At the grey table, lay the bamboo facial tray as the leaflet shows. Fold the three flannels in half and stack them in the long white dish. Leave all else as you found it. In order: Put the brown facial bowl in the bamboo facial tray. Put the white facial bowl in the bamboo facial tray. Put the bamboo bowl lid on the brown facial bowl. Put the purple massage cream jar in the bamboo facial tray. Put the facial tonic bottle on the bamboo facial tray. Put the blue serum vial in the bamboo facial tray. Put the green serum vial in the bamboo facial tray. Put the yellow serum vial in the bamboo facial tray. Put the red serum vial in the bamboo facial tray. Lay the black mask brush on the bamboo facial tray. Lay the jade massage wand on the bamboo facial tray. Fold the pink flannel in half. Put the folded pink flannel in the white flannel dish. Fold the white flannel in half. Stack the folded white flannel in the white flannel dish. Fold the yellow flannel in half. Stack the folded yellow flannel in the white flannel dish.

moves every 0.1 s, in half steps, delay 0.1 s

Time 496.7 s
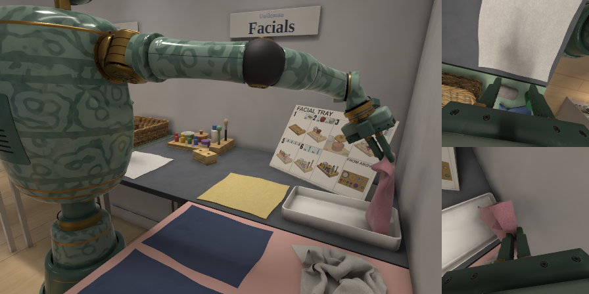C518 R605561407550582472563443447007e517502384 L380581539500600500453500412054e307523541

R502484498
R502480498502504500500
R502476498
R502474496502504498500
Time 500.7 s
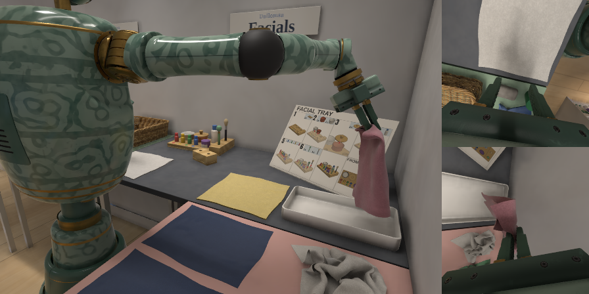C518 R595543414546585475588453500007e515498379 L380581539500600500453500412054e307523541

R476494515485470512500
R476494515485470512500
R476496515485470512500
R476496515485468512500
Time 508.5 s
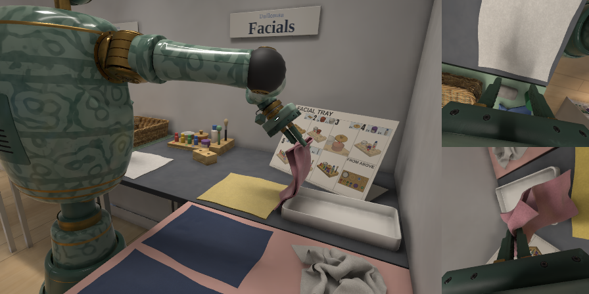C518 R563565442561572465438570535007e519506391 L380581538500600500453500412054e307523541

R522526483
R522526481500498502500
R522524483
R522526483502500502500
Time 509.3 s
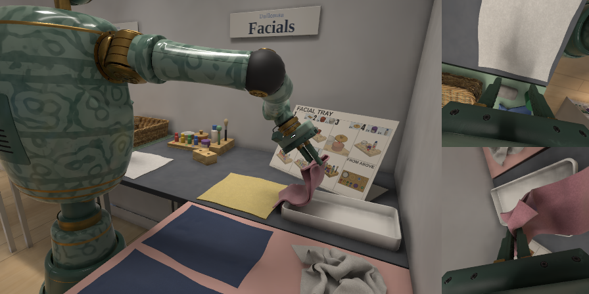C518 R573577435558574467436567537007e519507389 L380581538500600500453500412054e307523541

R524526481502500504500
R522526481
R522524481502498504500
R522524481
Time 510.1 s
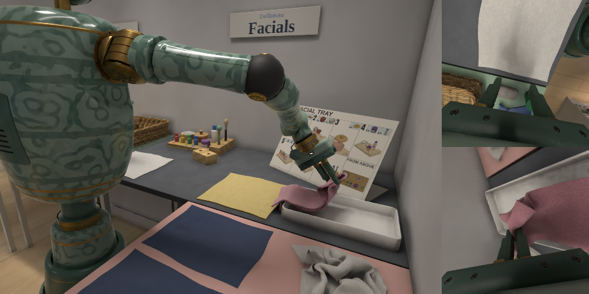C518 R584589426555578469433563539007e519510391 L380581538500600500453500412054e307523541

R524522479
R524522479502498502500
R524522481502498504500
R524522479
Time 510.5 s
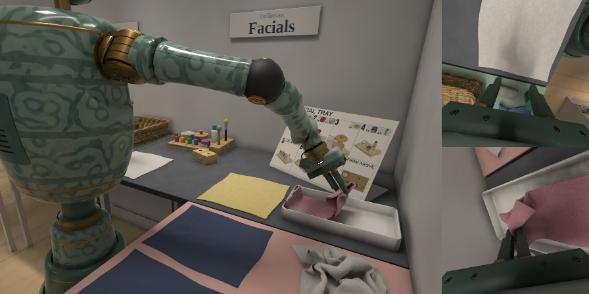C518 R590595422553579470431561539007e519512393 L380581538500600500453500412054e307523541

R524522481502500502500
R524522481502500502500
R524522481502500504500
R524522483
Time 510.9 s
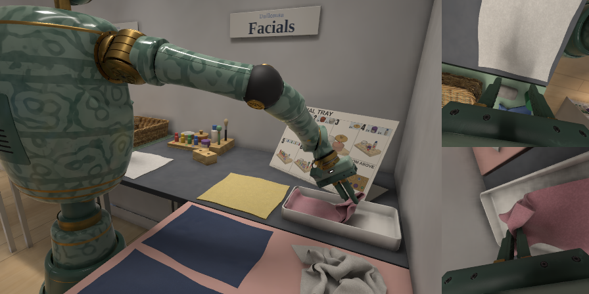C518 R595599418552580470430559540007e519515395 L380581538500600500453500412054e307523541

R526520481
R524520481
R520518485500498502500
R517512488
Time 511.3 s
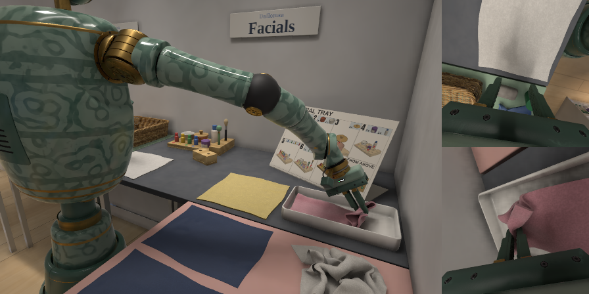C518 R600605414550581471429558541007e519519400 L380581538500600500453500412054e307523541

R511508491
R505504495
hold
R500500500502500500500
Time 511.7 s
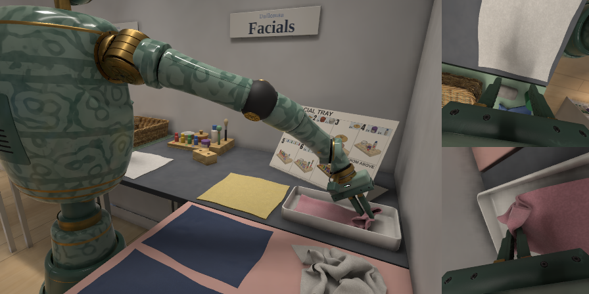C518 R603607412550582471429558540007e519523404 L380581538500600500453500412054e307523541

hold
hold
R504496498502504498509
R505494495503506496518
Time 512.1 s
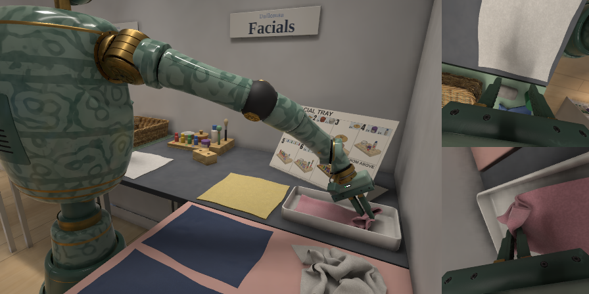C518 R603607412550582472429557541007e519523404 L380581538500600500453500412054e307523541

R505492495503508496500
R505492495503508496509
R505494495503506496500
R505494493503506496500
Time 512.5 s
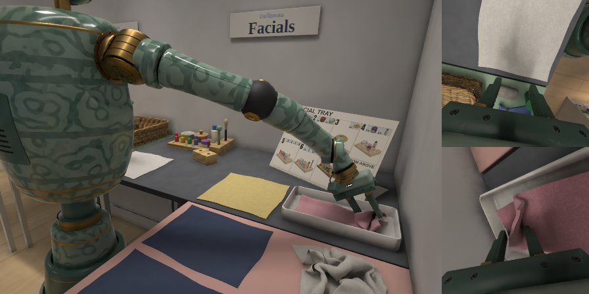C518 R605606411551581471434559547034e519523404 L380581538500600500453500412054e307523541

R507494493503508496500
R509496491503508496500
R511500491503506496500
R513500490503506496500
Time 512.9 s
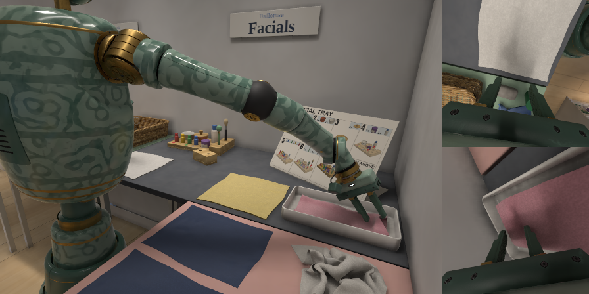C518 R606605409552580470438559552034e519524405 L380581538500600500453500412054e307523541

R513498492503508494500
R511498493503508494500
R505492495
R500486500502504500500
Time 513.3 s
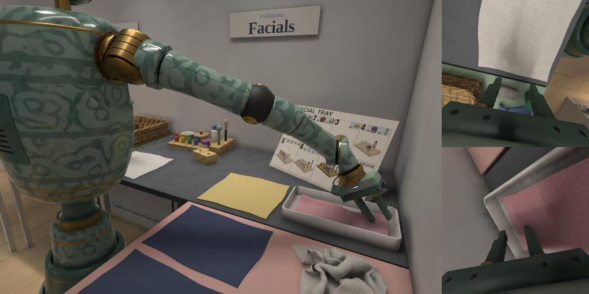C518 R609605408553579470443560556034e518526407 L380581538500600500453500412054e307523541

R492474503506508499500
R485464508510510501500
R473456513512514503500
R462452521514516502500
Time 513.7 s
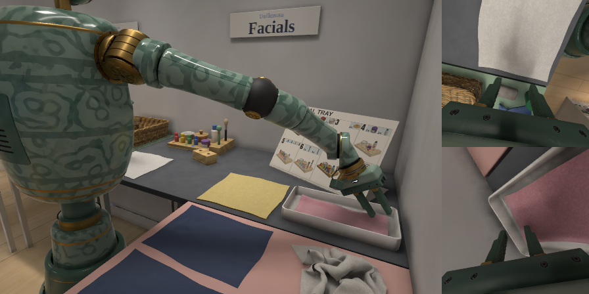C518 R607598409551581471447557563034e519517399 L380581538500600500453500412054e307523541

R453452526516518502500
R449456528517520504500
R447460530517520506500
R445466533517518508500
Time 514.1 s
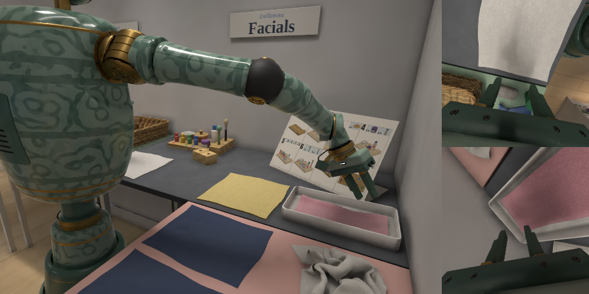C518 R597588415546585474456547576034e518508389 L380581538500600500453500412054e307523541

R444468533515520508500
R442472533515520506500
R440474535515520506500
R438476536515522508500
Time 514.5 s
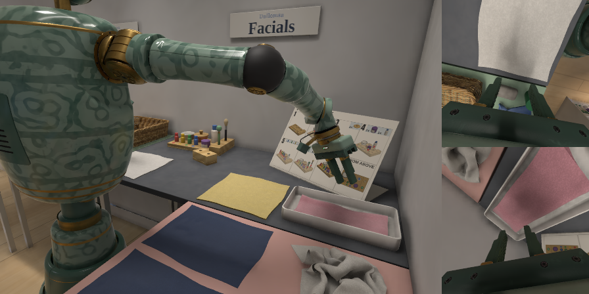C518 R584581422539590479466536587034e517503384 L380581538500600500453500412054e307523541

R438480536515522508500
R440484535513522509500
R445488531511518509500
R458492523509514507500
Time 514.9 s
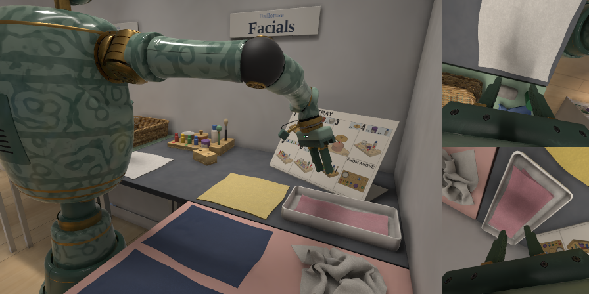C518 R571577430531594483479524595034e516501381 L380581538500600500453500412054e307523541

R472494515507510505500
R483496510504506503500
hold
hold
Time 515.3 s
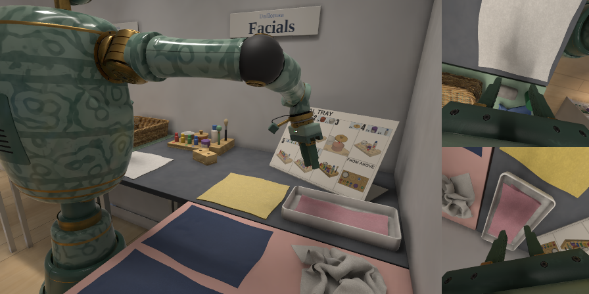C518 R566576433527595485485519597034e516501381 L380581538500600500453500412054e307523541

R498500500
hold
R498500500
R493500505
R483498510500502500500
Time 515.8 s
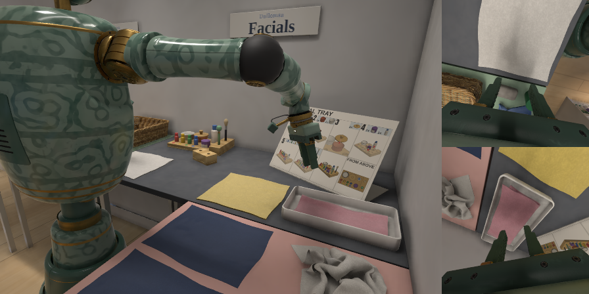C518 R565576433527595485485519597034e516501381 L380581538500600500453500412054e307523541

R470496520500504500500
R455496530502504502500
R438496542502506504500
R423496549502508504503
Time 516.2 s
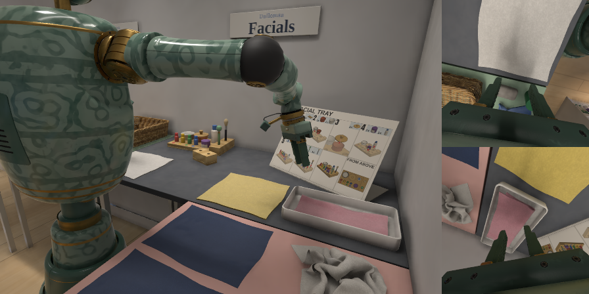C518 R557575439526595485487518597034e516502382 L380581538500600500453500412054e307523541

R418496554502510504500
R420498552502510504500
R420498552504510503500 L500502500
R420498552504512503504e513514539
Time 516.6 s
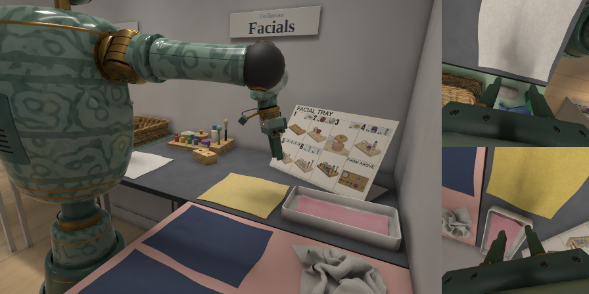C518 R539574450523596486494516599037e518505388 L380581539500600500453500412054e307523541

R418500552504512503500e513512545 L498502498
R416500552505512505500
R415502550505514505500 L498502498
R417502550505514505504 L500502500
